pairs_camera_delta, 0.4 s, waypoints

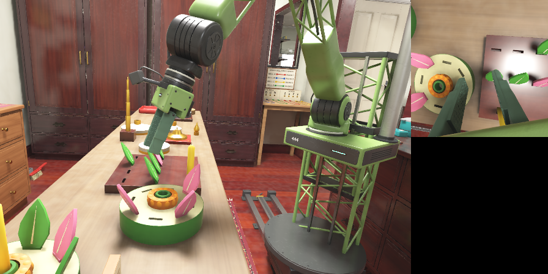R -115 26 551, -39 92 8, -39 -25 88, 41. Base. Camera 1077, 7 -97 -25

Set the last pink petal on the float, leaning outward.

position x=-5 y=-5 z=+117 rotation rx=+0.2 ry=+15.7 rz=+1.8 | base forward=+0 left=+0 turn_left=+0.0
